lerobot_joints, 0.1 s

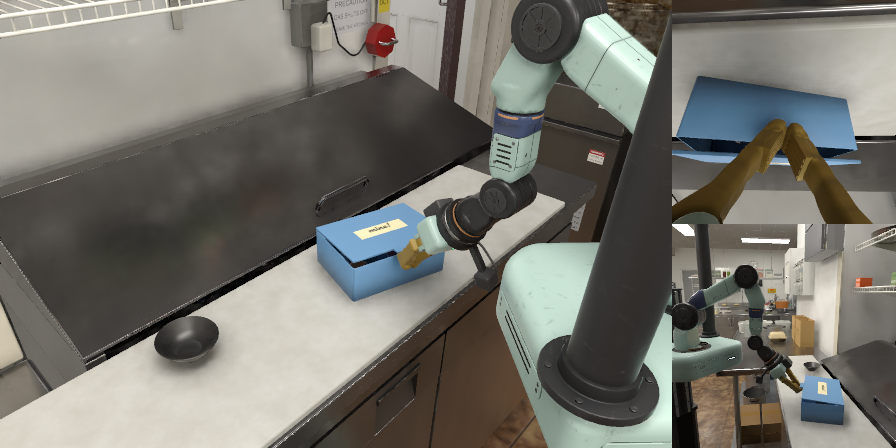R joints -41 50 133 -1 -43 14, 324 230 988, 48 42 -77, -50 85 16, 0. Torso joints 886. Camera -359 351 1476, 85 -1 -53, -1 -100 0
{"j1.pos": -40.6, "j2.pos": 50.1, "j3.pos": 132.7, "j4.pos": -0.9, "j5.pos": -42.6, "j6.pos": 14.1, "grip.pos": 0, "t1.pos": 885.8}

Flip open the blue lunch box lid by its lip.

{"j1.pos": -40.3, "j2.pos": 42.0, "j3.pos": 134.2, "j4.pos": -1.4, "j5.pos": -36.1, "j6.pos": 14.4, "grip.pos": 1, "t1.pos": 885.8}
